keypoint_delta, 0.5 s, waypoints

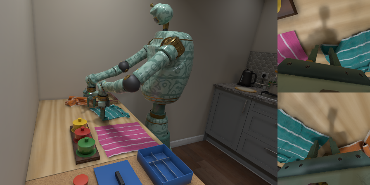R -324 502 1223, 0 100 1, -100 0 6, 35. L -197 500 1045, 1 100 1, -2 -1 100, 35. Base. Camera 537, 3 28 96, 99 -10 0

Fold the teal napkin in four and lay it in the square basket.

R500520500499500499499500499 L501524500498501500498501500 B500500500
